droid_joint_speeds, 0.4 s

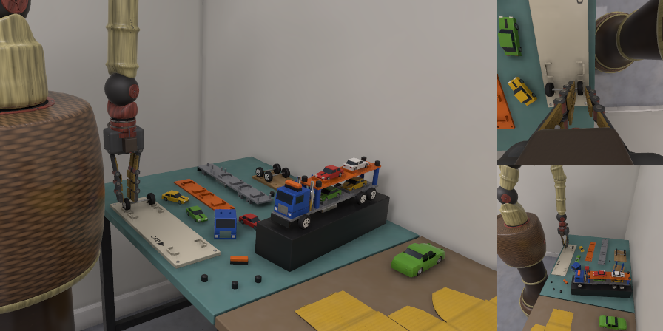R joints -15 26 53 106 2 -5 115, 356 87 58, 0 0 -100, -98 21 0, 21. Torso joints 398. Base. Camera -354 -944 573, 72 62 -33, 66 -75 4

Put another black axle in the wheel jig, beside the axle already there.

[0.15, -0.01, -0.23, -0.03, -0.15, 0.28, 0.00, 0.84, 0.000, 0.000, 0.000, 0.000]
